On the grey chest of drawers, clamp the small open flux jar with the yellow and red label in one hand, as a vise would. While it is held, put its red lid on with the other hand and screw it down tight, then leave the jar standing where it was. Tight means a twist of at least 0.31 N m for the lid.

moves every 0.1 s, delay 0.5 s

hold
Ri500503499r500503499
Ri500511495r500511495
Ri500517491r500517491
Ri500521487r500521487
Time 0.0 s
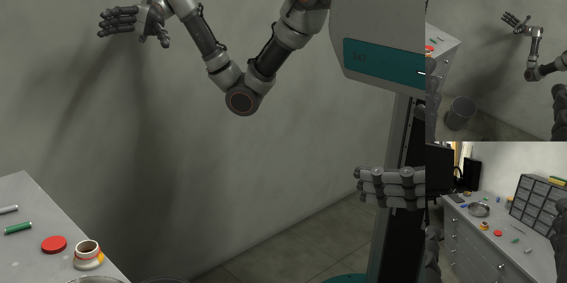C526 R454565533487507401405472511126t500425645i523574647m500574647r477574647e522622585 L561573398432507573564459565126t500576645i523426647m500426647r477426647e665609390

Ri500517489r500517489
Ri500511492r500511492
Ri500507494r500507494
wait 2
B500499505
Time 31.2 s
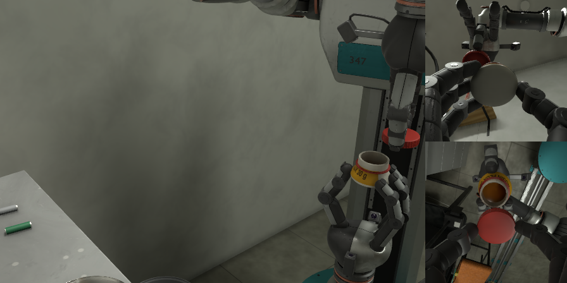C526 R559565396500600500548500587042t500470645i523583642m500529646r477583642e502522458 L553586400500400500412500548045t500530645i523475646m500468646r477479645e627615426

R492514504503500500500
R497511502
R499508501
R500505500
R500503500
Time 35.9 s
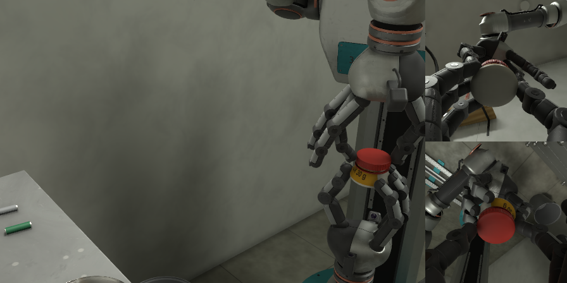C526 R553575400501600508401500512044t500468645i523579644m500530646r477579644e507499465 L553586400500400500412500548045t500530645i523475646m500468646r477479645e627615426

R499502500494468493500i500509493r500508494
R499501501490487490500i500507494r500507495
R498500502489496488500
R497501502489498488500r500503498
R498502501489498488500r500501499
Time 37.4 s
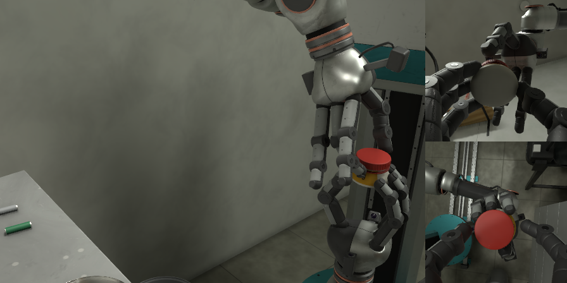C526 R552576400540588473433507426057t500462645i523602629m500536646r477600631e475517482 L552586400500400500412500548045t500530645i523475646m500468646r477479645e627616426

R499501500499500498500t500507498i500499501m500489497r500502498
R500500499t500519494i500497503m500473490r500499501
Rt500531488i500495504m500458479r500496503
Rt500531487i500494505m500459479r500494504
Rt500534486i500494505m500457477r500494505
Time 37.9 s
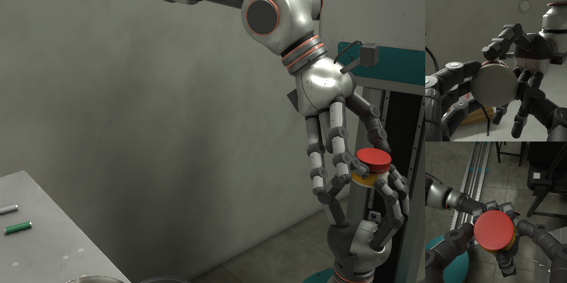C526 R552576400555574462438506422045t500467645i523602629m500530647r477600632e467526490 L553586400500400500412500548045t500530645i523475646m500468646r477479645e627616426

Ri500494505r500493505
Ri500493505r500493504
R499499500500501500500i500493504r500494504
R499499501500507501500i500493504r500495503
R500499501500513501500i500493504r500494503e501488503
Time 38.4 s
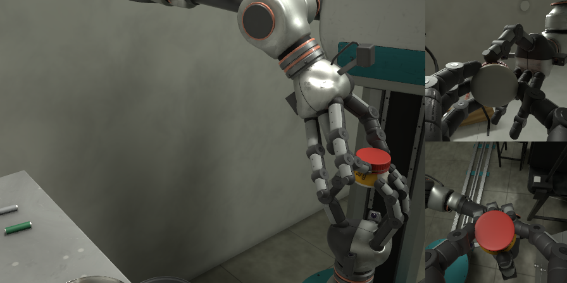C526 R552577400556573461438506422038t500470644i523598633m500525645r477595635e466527490 L553585400500400500412500548045t500530645i523475646m500468646r477479645e627616426

R501499501500515501500i500493504r500497502
R501499501500516501500i500493504r500497501
R500500501500516501500t500532487i500494503r500498501
R500500501501516501500
R501499501501517501500r500498501
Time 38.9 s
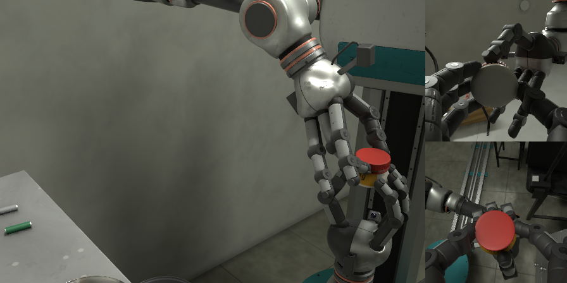C526 R552577400554573458434506425038t500470644i523588640m500525645r477586641e466526490 L552585400500400500412500548045t500530645i523475646m500468646r477480645e627616426

R501499501500517501500e505502492 Lr500505499
R501499500499517501500
R501499500500516501500t500531488i500499500m500455476r500499500
R500498499500514501500
R500498499500510501500m500454474r500499500
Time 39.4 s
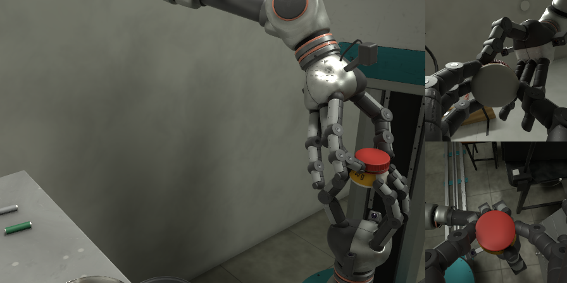C526 R552577401539575446416505447038t500471644i523579645m500526646r477581644e467524490 L552585400500400500413500549044t500530645i523475646m500469646r477481645e627616426

hold
hold
hold
Lt500485496i500508498m500513497r500501500
L500503501t500501500i500501500m500501500r500500501
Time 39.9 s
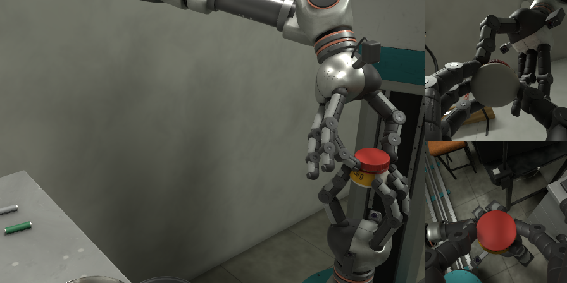C526 R553577401521575437404504472038t500472643i523577645m500527646r477579645e470526485 L552585400500400500413500549043t500529645i523475646m500469646r477482645e627616426

Li500499500m500499500r500499500
Lt500501500i500499500m500499500r500498500
Lt500501500i500498500m500499500r500497500
Li500498500m500498500r500497500
R500499500500501500500 Lt500507499i500491500m500491500r500485500
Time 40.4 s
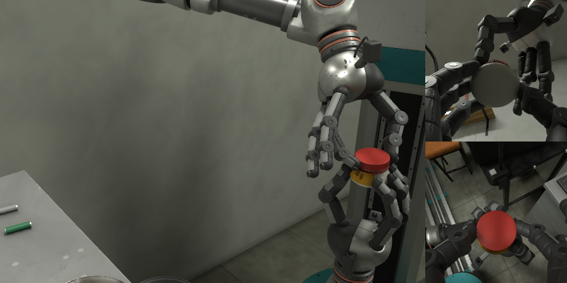C526 R553577401519575437403503475037t500472643i523577645m500527646r477578645e470526485 L553585400500400500413499550043t500529645i523474646m500468646r477482645e627616426

Lt500514499i500486500m500484500r500476500
Lt500514499i500488500m500489500r500476500
R500499501 Lt500507500m500496500r500488500
R500492500e501490502 Lt500502500m500502500r500497500
R498482500 Lm500504500
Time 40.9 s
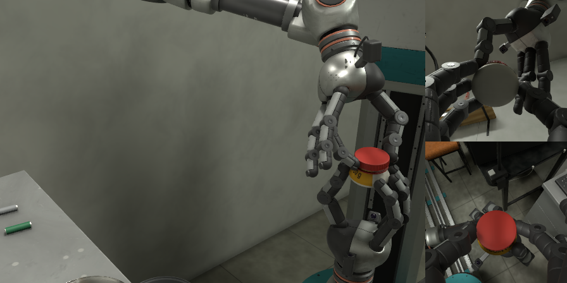C526 R552576400518575436403503476037t500472643i523577645m500527646r477578645e470526484 L552586400500400500412500548051t500533645i523471646m500465646r477478646e627616426

R488474504500503501500 Lt500499500
R476473508500507501500t500529489m500453473r500499500
R463485511500510500500e486491527
R453499513500513500500e482502530
R450508514499515501500e483507529
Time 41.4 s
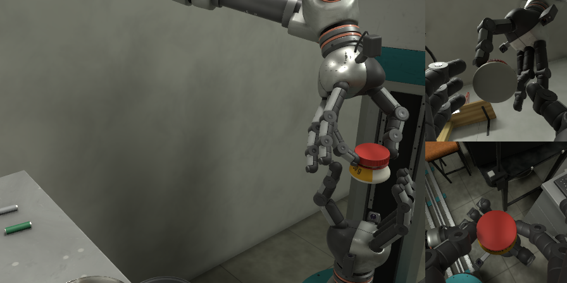C526 R552574400518575436403503477037t500472643i523577645m500527646r477578645e471524485 L552586400500400500412500548073t500545645i523458646m500454646r477456646e627616426

R450514513500515501500
R452518513500515501500 L501500500
R454521513500515502500
R455524512500515502500e486537520
R455526511499515501500e487550520
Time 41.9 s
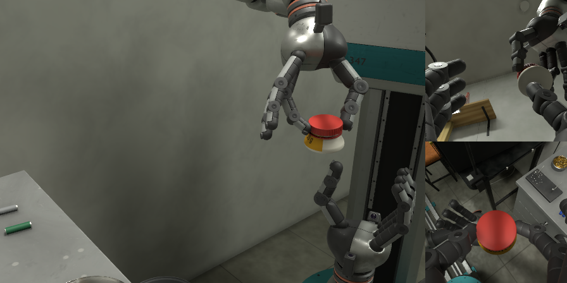C526 R534566406506575434400502494037t500472644i523577645m500527646r477577645e465519496 L552586400500400500412500548070t500545645i523458646m500457646r477457646e627616426

R455528511499515501500e491549520
R455527512500515501500e494545521
R456526512500515501500e497544521
R457527511499515501500e500542520
R456528511499515501500e502539520
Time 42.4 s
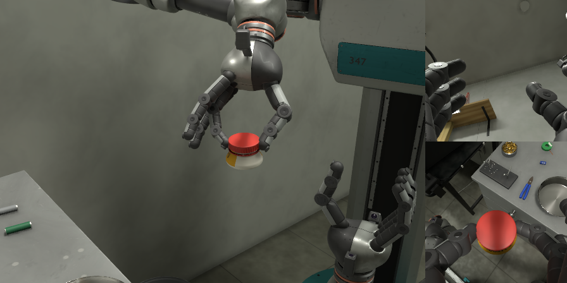C526 R508577413486574435402500522037t500472644i523577645m500527646r477577645e456531510 L553586400500400500412500548070t500545645i523458646m500457646r477457646e627616426

R455527512499515502500e504537520
R456527511499515502500e506535517
R457527511500515501500e507533516
R458530511500514501500e509534515
R460533510499512501500e512535514
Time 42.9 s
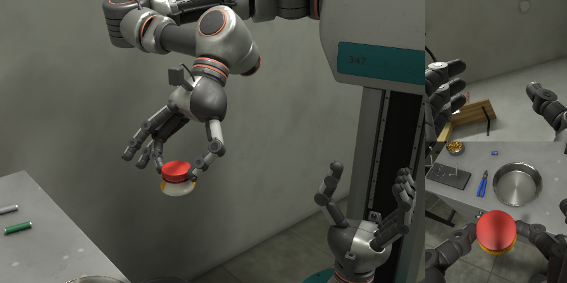C526 R483592419467574441412500548037t500472644i523577645m500527646r477577645e453556522 L553586400500400500412500548070t500545645i523458646m500457646r477457646e627616426

R466536508499510501500e514535512
R471537507499508501500e516535510
R478535505500505501500e517534508
R484532503500503501500e517530506
R490526501e515525504
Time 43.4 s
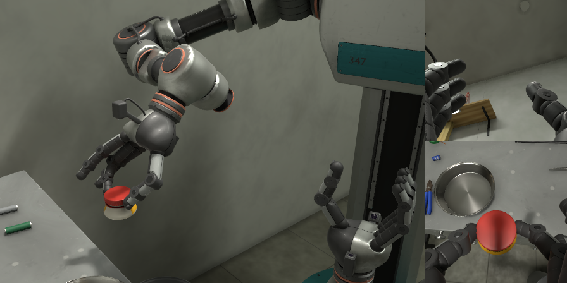C526 R458608426451573452428499570037t500472644i523577645m500527646r477577645e456574532 L553586400500400500412500548070t500545645i523458646m500457646r477457646e627616426

R493519501e513520503
R496510501
hold
R501500499
hold
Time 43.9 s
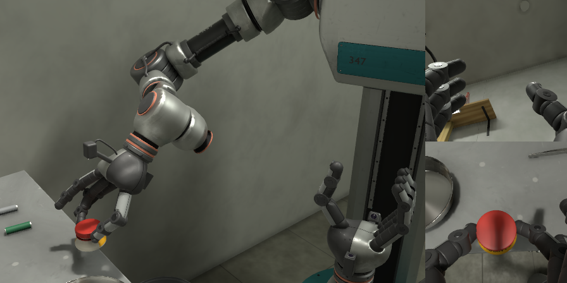C526 R444627430446572457437498577037t500472644i523577645m500527646r477577645e465592538 L553586400500400500412500548070t500545645i523458646m500457646r477457646e627616426

hold
hold
R500505500500501500500
R500510499e507510499
R500512499e510513499
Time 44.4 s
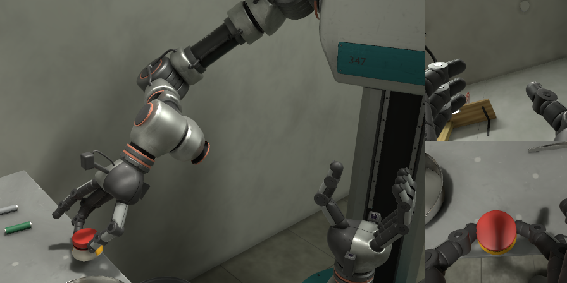C526 R443631430445572457437498577037t500472644i523577645m500527646r477577645e468597539 L553586400500400500412500548070t500545645i523458646m500457646r477457646e627616426

R500510500e509512499
R500506500e507509499
R500503500e506507499
Re504504499
hold
hold
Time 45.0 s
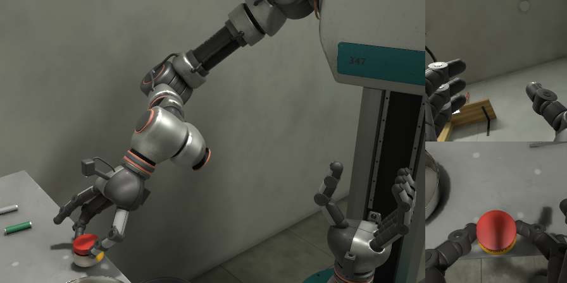C526 R443634429445572458437498578037t500472644i523577645m500527646r477577645e471601538 L553586400500400500412500548070t500545645i523458646m500457646r477457646e627616426

Rt500515496m500473490
Rt500501500m500499500e504505499
Rt500499500m500501500
Rt500499500m500501500
R500500500t500498500m500501500
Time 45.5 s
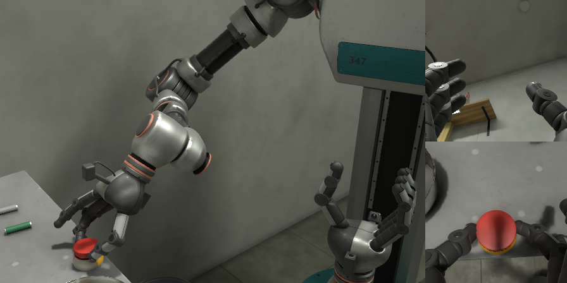C526 R443636429445572458437498578037t500472644i523577645m500526646r477577645e473604538 L553586400500400500412500548070t500545645i523458646m500457646r477457646e627616426

R500499500t500497500i500502499m500502500r500502499
R503493502t500490500i500511495m500509500r500511495e505505500
R507486505t500488501i500514492m500512500r500517491e510510501
R513478510t500491501i500516490m500509500r500514492e509510503
R517470513i500514490r500513491
R520465516i500511492r500510492
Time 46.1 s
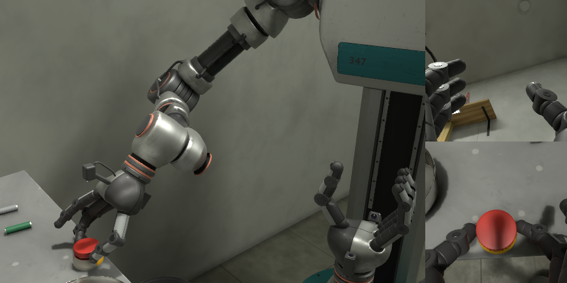C526 R443636429445572458437498578043t500469644i523577645m500530646r477577645e474605538 L553586400500400500412500548070t500545645i523458646m500457646r477457646e627616426

R521462517
R521464516i500504497r500504496e495494500
R519468514e494494498
R516473512e496495496
R512479510r500501499
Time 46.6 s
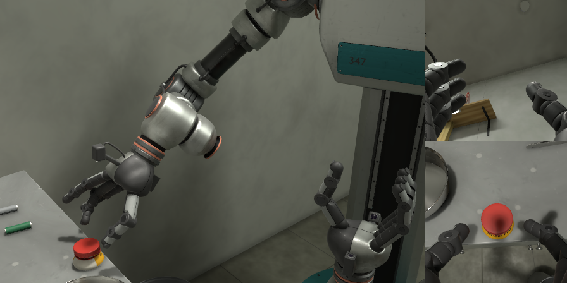C526 R448627433445572457437498578064t500459645i523595635m500540647r477594636e477608540 L553586400500400500412500548070t500545645i523458646m500457646r477457646e627616426

R507488506r500501500
hold
hold
hold
hold
